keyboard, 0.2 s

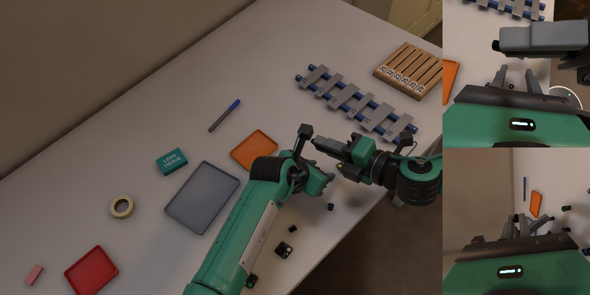R 121 732 485, -73 25 64, 28 96 -7, 13. L 121 805 460, 53 73 43, 68 -6 -73, 43. Camera 870, -11 82 56, 99 13 0

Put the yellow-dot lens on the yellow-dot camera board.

R> d22 f2 w9 k11 e12 l1 x3 L> d30 f4 w21 i4 e12 l5
